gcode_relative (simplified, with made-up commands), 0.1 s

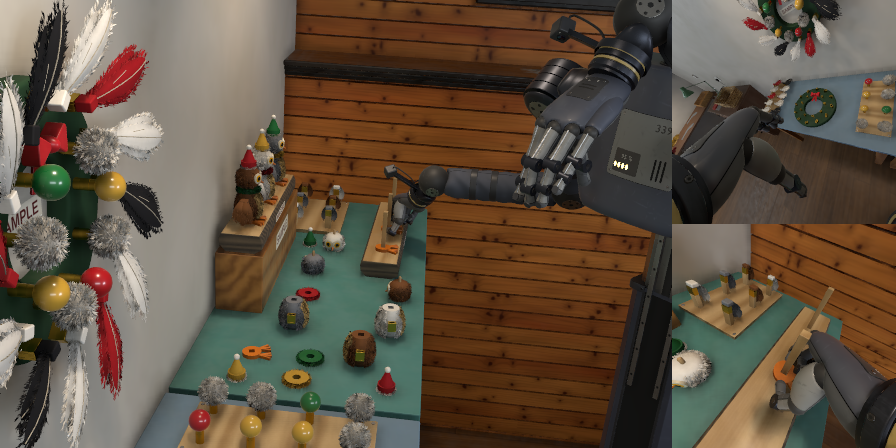R 54 -685 27, 30 -24 -92, -59 -81 1, 19, tips 17 22 107, 17 69 108, 6 44 68, -10 42 61, -21 40 55. L 554 134 482, 0 0 -100, -100 0 0, 96, tips 15 12 123, 21 -106 124, 4 -106 125, -13 -107 122, -28 -104 102. Base. Camera 1332 672 775, -59 -72 -37, -79 62 5

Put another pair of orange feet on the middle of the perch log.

T1 G91 G1 X0.0 Y0.1 Z1.0 A0.0 B0.0 C0.0 S16.7
T1 M100 (index) 0.0 1.0 1.0
